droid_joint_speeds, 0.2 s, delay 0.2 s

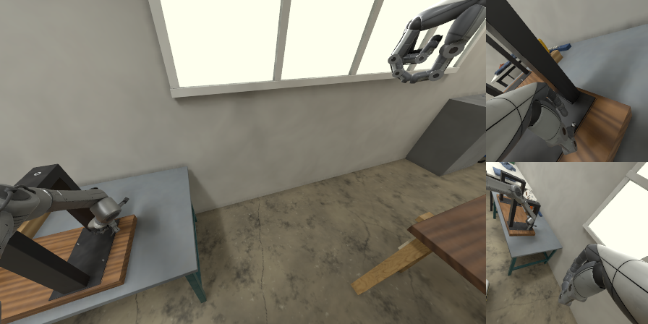R joints 101 98 -51 111 130 -85 0, 474 -335 1423, 0 0 -100, 64 76 0, 0, tips 19 44 122, 20 57 123, 7 47 74, -11 45 65. L joints 64 60 -116 52 -107 44 -68, 592 631 736, 0 0 -100, -17 -99 0, 12, tips 16 -31 122, 18 -71 124, 7 -47 80, -11 -44 71. Torso joints 777. Base. Head -2 37. Camera 142 -3 1489, 79 -3 -61, -4 -100 0

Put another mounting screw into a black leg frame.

[0.00, 0.00, 0.00, 0.00, 0.00, 0.00, 0.00, 1.00, 0.000, 0.000, 0.000, 0.000, 0.000, 0.000, 0.000, 0.000, 0.000, 0.000, 0.000, 0.000, -0.07, -0.07, 0.02, -0.10, 0.02, -0.03, -0.01, 0.88, 0.000, 0.000, 0.000, 0.000, 0.000, 0.000, 0.000, 0.000, 0.000, 0.000, 0.000, 0.000, 0.000, 0.000, 0.000, 0.00, 0.00, 0.00]
